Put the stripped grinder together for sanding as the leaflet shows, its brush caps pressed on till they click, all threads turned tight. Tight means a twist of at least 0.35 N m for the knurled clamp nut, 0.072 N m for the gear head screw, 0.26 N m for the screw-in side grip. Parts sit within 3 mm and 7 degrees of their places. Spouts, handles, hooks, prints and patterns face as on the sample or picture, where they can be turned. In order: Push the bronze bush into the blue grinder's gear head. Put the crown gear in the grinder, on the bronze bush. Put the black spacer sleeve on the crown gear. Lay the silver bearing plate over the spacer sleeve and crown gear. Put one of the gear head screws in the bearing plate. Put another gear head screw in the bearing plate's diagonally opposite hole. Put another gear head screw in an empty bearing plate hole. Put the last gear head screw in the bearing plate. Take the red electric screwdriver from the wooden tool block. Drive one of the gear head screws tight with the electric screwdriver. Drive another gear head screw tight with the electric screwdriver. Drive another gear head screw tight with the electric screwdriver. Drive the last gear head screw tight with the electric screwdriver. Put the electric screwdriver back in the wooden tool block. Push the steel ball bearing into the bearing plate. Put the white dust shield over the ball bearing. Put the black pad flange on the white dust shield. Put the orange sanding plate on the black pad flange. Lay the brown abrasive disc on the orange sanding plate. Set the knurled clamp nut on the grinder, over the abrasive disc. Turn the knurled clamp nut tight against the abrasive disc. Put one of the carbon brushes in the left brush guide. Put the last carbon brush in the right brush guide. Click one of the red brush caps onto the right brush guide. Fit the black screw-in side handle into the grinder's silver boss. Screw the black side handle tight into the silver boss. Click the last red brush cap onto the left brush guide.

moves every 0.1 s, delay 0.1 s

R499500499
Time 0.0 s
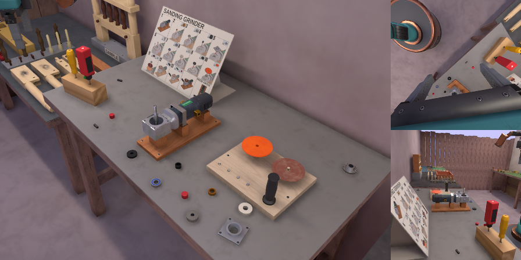C539 R378608482500600500481500598110

B504500500
B513501500
B526501500
B539502500
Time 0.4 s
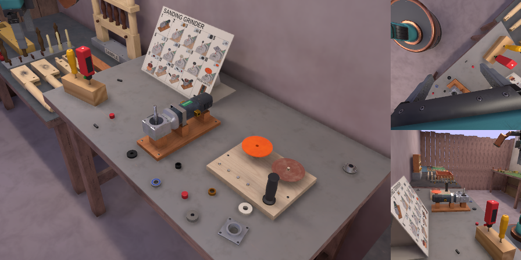C539 R381608482500600500481500598110

B550502501
B557503501
B562503500
B564503500
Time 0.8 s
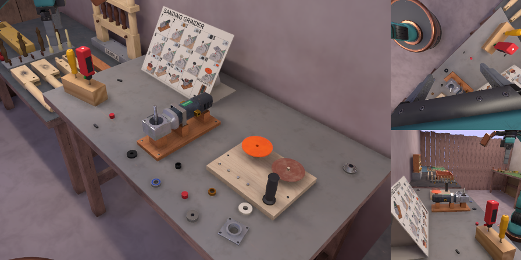C539 R405608489500600500481500598110

B564503500
B560503501
B553503501
B543502500
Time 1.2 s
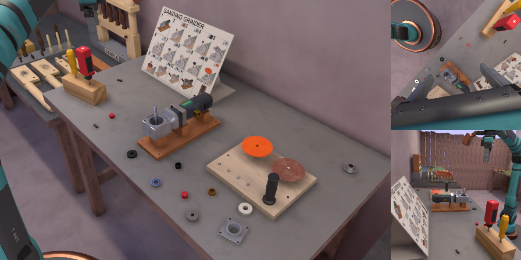C539 R428608494500600500481500598110

B532502500
B520501500
hold
hold
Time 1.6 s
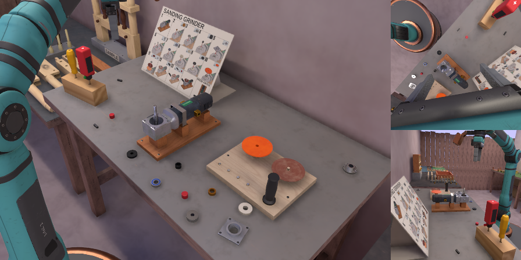C539 R439608497500600500481500598110

hold
hold
R507509491500498500460
R515518482500497500460
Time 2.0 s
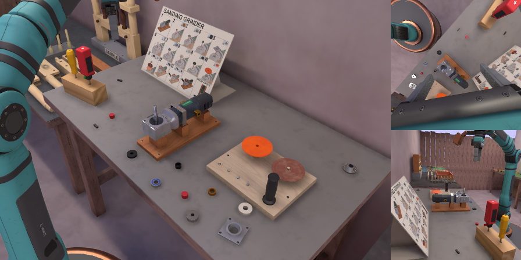C539 R439608497500600500481500598108

R525530471500495500460
R532538465500493500466
R537543461500492500500
R538545459500492499500
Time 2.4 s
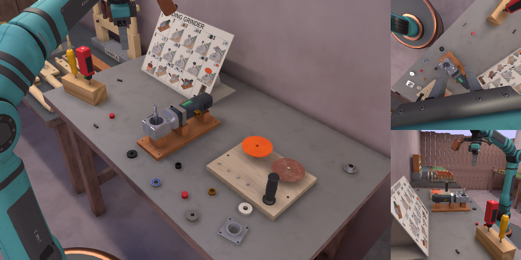C539 R449620486499600500473500596042

R538546459500492499500
R538546459500492499500
R538545459500492499500
R539545459500492499500
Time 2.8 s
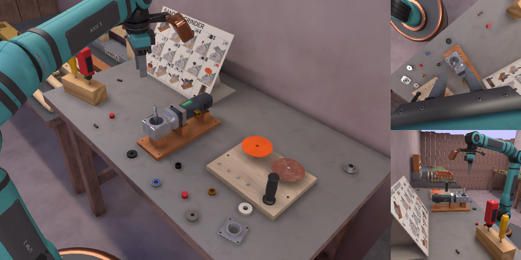C539 R462636473499600500464500593042

R538545458500491499500
R539546459500491499500
R538545459500492499500
R538545459500492499500
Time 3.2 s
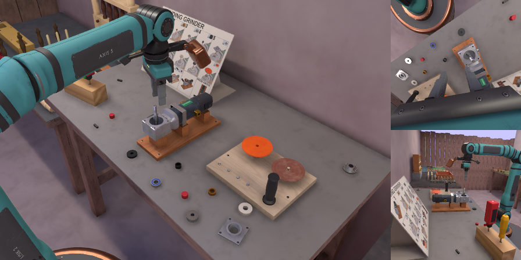C539 R474649461500600500456500590042

R538545459500492500500
R539546460500492500500
R539546460500492499500
R539546460500492499500
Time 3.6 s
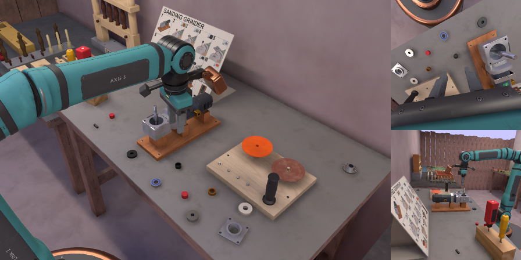C539 R489666446499600500447499585042

R538545459500491499500
R539546459499491499500
R539546460499492499500
R538544461499492499500
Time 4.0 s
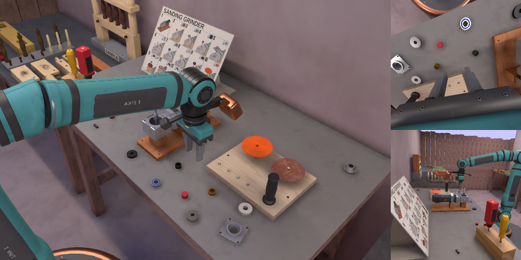C539 R502682432500600500439500579042

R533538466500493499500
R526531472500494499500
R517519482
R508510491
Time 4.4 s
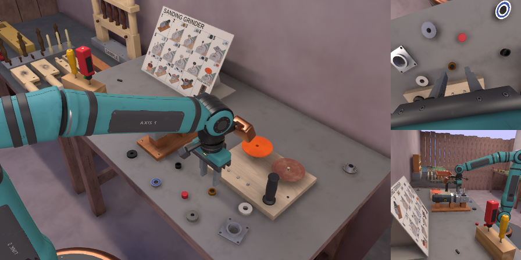C539 R511692423500600500434500575042

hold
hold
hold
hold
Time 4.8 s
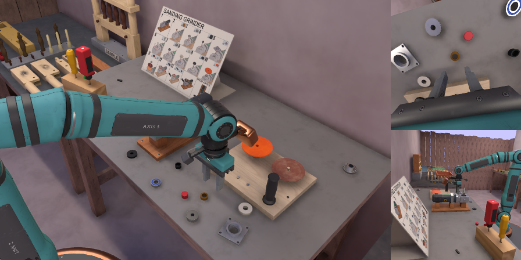C539 R512694422500600500433500574042

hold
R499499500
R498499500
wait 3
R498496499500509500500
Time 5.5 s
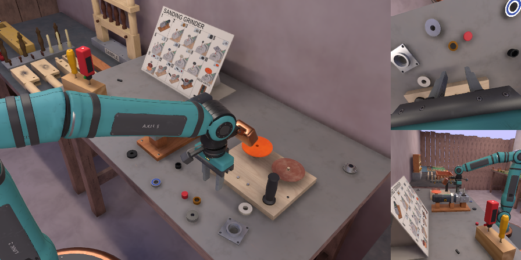C539 R512694422500600500433500574042

R496492497500518500500
R492491494500530500500
R487493491500536500500
R483497488500534500500
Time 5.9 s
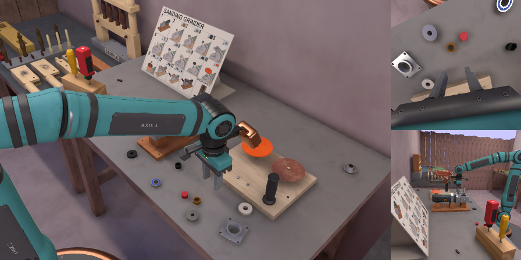C539 R510692421500600500451500587042

R480501486500526500500
R477506484500515500500
R476509483
R481507487
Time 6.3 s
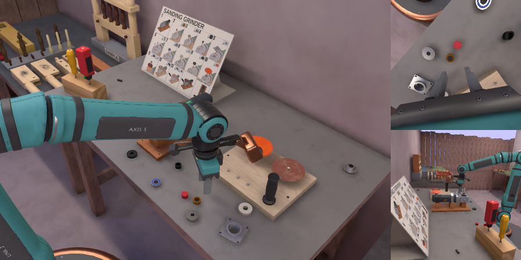C539 R504692416500600500478500598042

R489504492
R496501497
hold
hold
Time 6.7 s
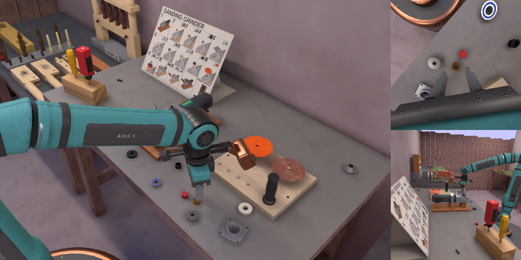C539 R500694414500600500479500598042

R499511500
R499521500
R499527500
R500525499
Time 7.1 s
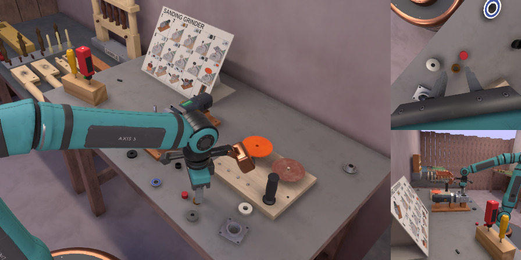C539 R500698414500600500479500598042

R500517499
hold
hold
R499500500
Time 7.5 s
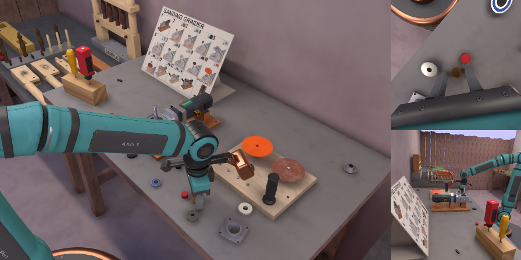C539 R500703413500600500479500598042

hold
hold
R499500500500500500471
hold
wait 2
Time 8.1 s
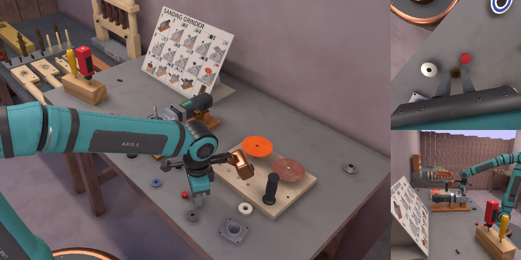C539 R500703413500600500479500598023

R499493500
R499480500
R497464504500498500500
R494450511500495500500
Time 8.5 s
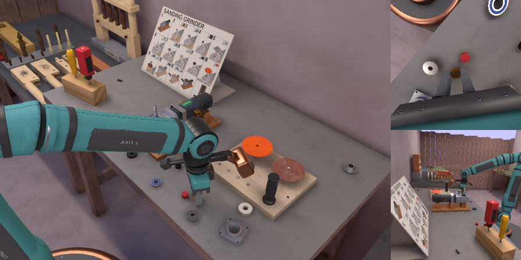C539 R500698414500600500478500598023

R488444521500491500500
R483444530500489500500
R478448538500488500500
R475454544501488500500
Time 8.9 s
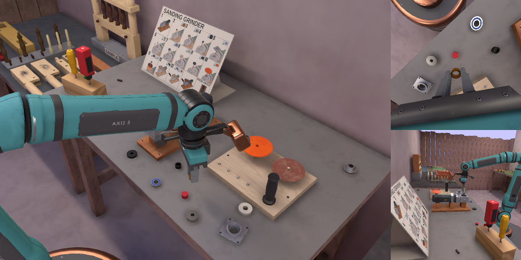C539 R496682421500600500469500595023

R472459549501488501500
R471463552501488501500
R470467554500488501500
R469471555500488500500
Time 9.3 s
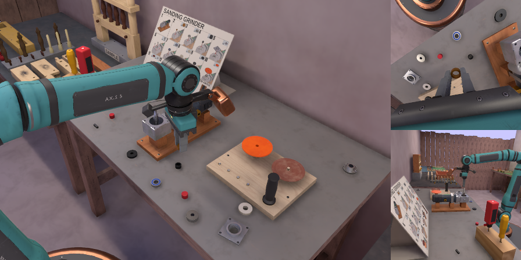C539 R488668437500600500456500590023

R468474556500488500500
R468477558501488500500
R468480559501488501500
R467484559501488501500
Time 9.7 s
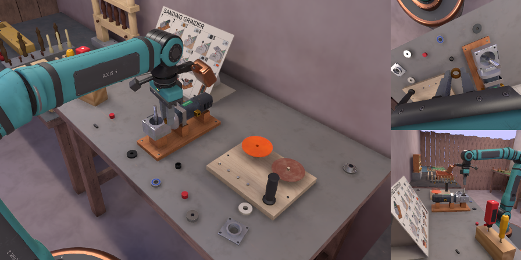C539 R478659456501600499444501583023

R470491553501489501500
R476500543500491501500
R483504529
R491505516
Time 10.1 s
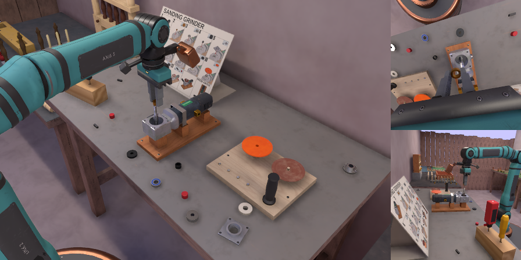C539 R468656474500600499434501575023

R496502506501499500500
hold
hold
hold
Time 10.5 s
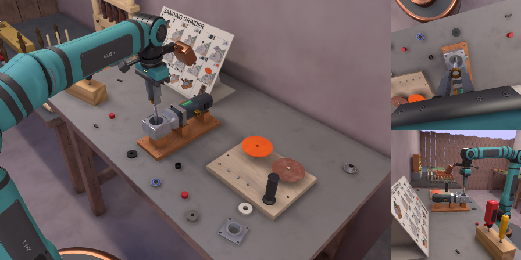C539 R467657475500600500433500574023

hold
hold
hold
R499501499
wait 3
R500511499
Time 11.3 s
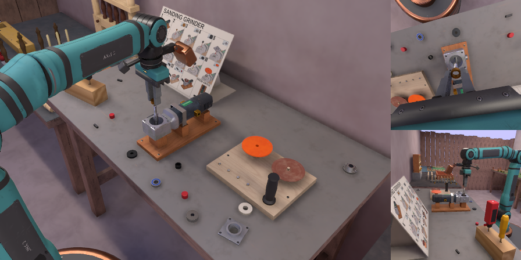C539 R467657475500600500433500574023

R500522499
R500531499
R500531499
R499526499
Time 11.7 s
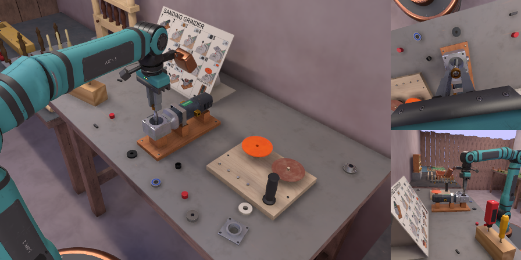C539 R467666475500600500433500574023

R499518499
R499511500
hold
hold
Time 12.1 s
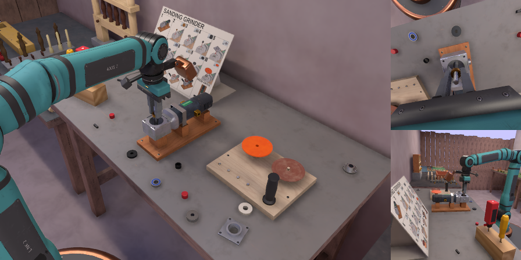C539 R467671475500600500433500574023

hold
hold
R500508499
R500516499
R500524499
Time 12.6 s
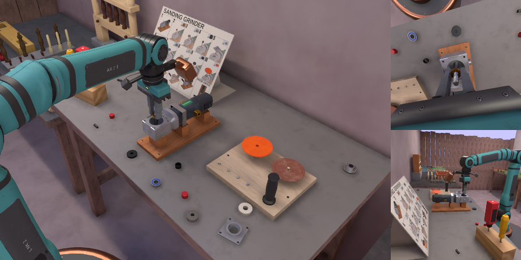C539 R467672475500600500433500574023

R500526499
R500522499
R500516499
R499509499
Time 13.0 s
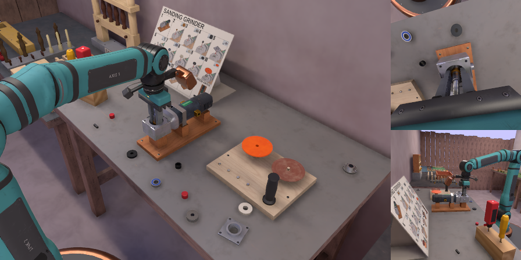C539 R467680475500600500433500574023

hold
hold
hold
R500500500500500500510
R500500500500500500503
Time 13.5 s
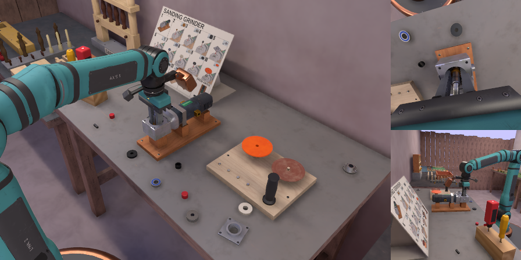C539 R467681475500600500433500574023

R500499500
R499493499
R499487499
R499488499
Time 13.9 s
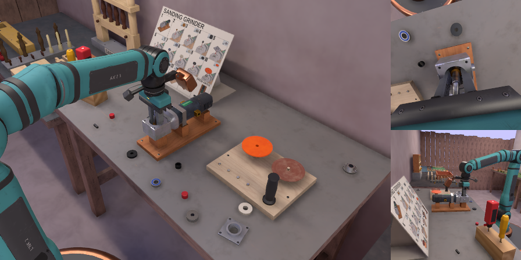C539 R467680475500600500433500574026

hold
hold
hold
R499499499500500500492
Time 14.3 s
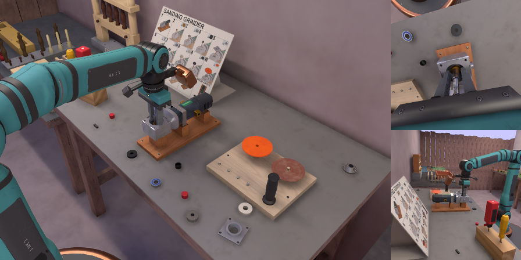C539 R467677475500600500433500574026

hold
hold
hold
R500503500
R500507500
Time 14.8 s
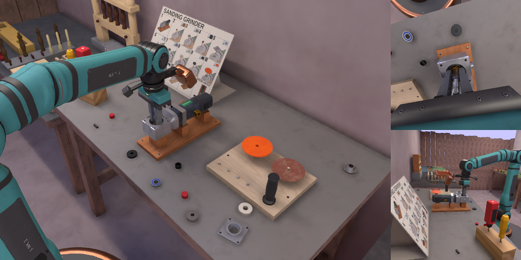C539 R467677475500600500433500574018

R499511499
R499512499
R499513499
R499518499
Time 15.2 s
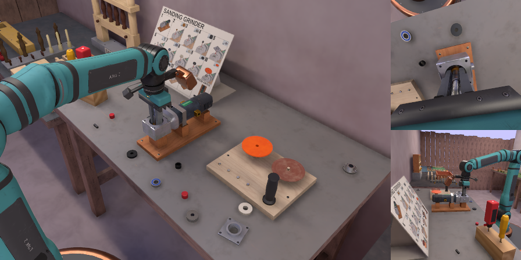C539 R467679475500600501433500574018

R499522499
R499524499
R499522499
R499519499
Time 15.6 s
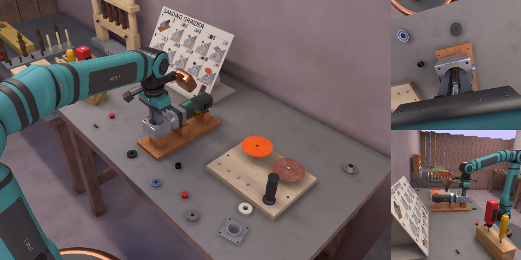C539 R467682475500600501433499574018

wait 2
R499503499
R499488499
R499467499
R499446499
R500441499
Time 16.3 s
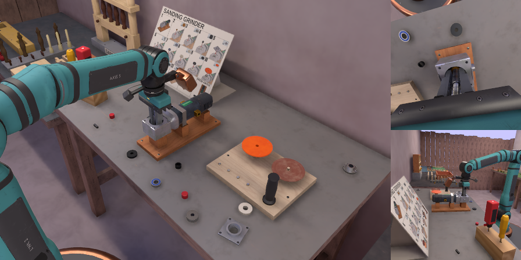C539 R467679475500600500433500574018

R503448499
R514465497500499500500
R528480494500497500522
R545493491500495500500
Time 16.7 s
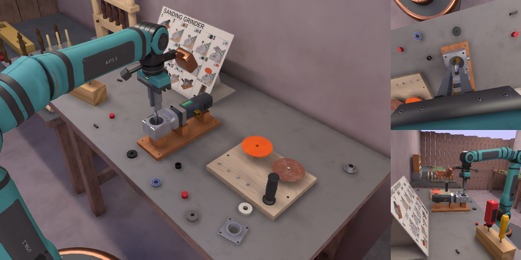C539 R468661475500600501433500574019

R562497489500494499500
R566504488500493499500
R568506487500492499500
R568507486500492499500
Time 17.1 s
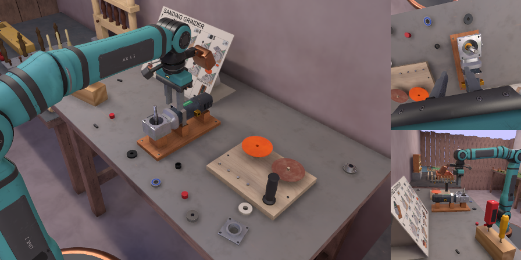C539 R486660472499600501428499570040

R568507486499492499500
R568508486499492499500
R568509487500492499500
R568509487500492500500
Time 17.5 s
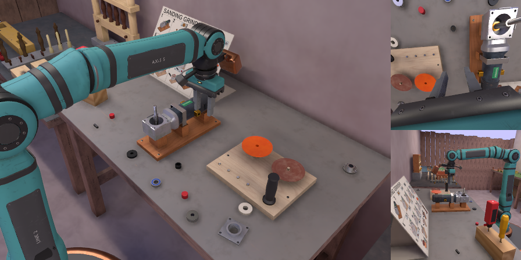C539 R512663467500600500421500562040

R568509487500492500500
R568510487500492499500
R568511487500492499500
R568511487500492499500
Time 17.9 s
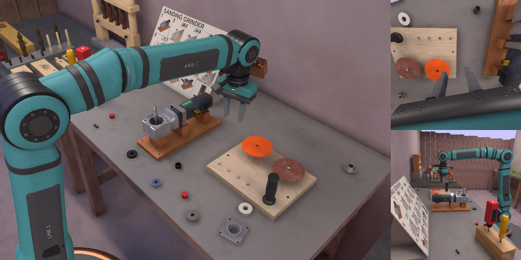C539 R532665464499600500416499555040

R568511487500492499500
R567511487500492499500
R567512487500492499500
R567513487500492500500
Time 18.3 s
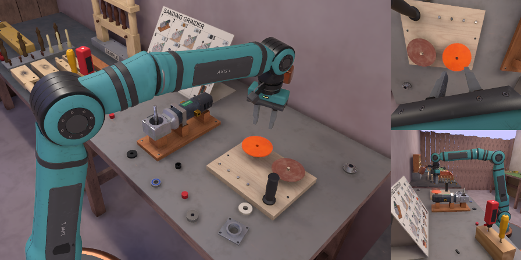C539 R557669459500600501411500546040

R567514487500492500500
R567514487500492499500
R566515487500492499500
R566516487499492499500
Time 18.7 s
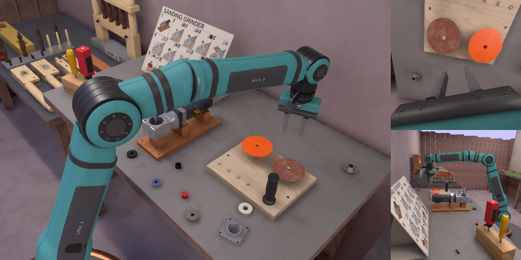C539 R577674455499600501408499538040

R566517487499492500500
R566519488500492500500
R565521487500492499500
R563524488500493499500
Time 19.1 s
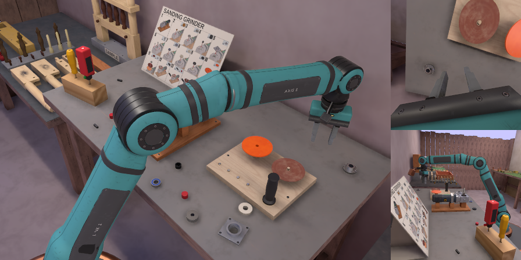C539 R600679451499600500404499529040

R559527488500493499500
R548529491500493500500
R534528493500494500500
R519519496
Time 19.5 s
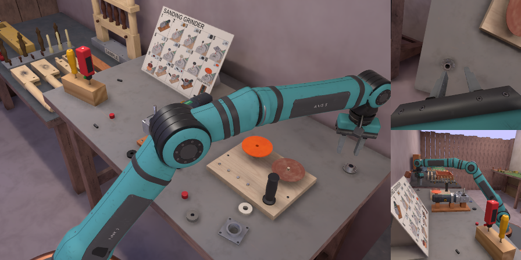C539 R620688447500600500402500521040

R508510498
hold
hold
hold
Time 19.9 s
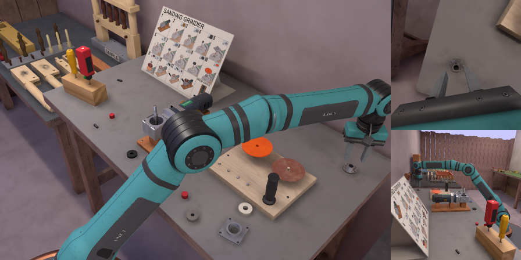C539 R625693446500600500402500518040

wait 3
R499499500
hold
hold
R498509500
R498519501
R498526501
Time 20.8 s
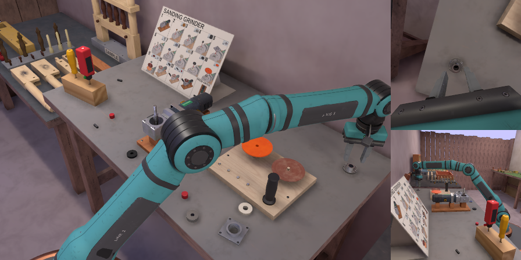C539 R625694447500600500402500518040

R499525500
R499517500
hold
hold
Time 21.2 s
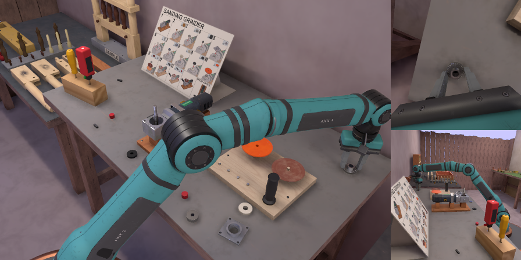C539 R625702447500600500402500518040

hold
hold
R500499499500500500471
hold
hold
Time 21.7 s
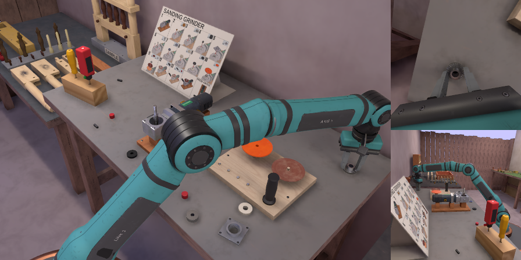C539 R625702447500600500402500518021

hold
R499492500
R498480500
R490465501500501499500
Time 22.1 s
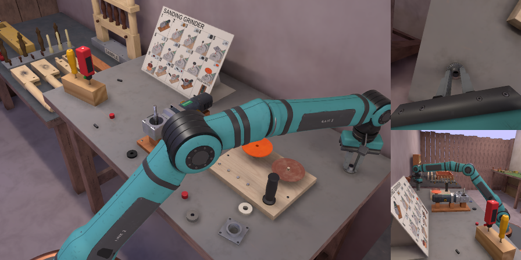C539 R625700447500600500402500518021

R478453503500504499500
R464450506500506500500
R452452508500507500500
R444458509500507500500
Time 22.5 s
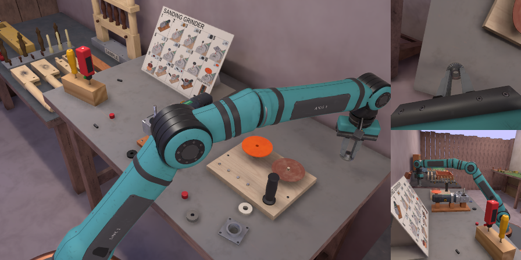C539 R615685449500600500403500524021

R439463510500507500500
R437467510500508500500
R436471510500508500500
R434473511501508500500
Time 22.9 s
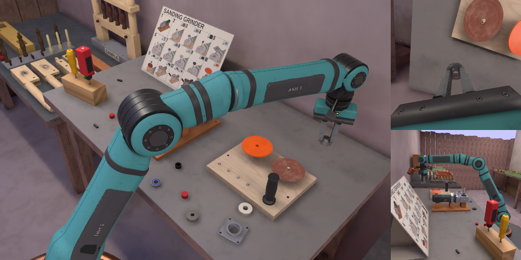C539 R598675452500600500405501531021

R433474511501508501500
R433476511500508501500
R432477511500508501500
R432479511500507500500
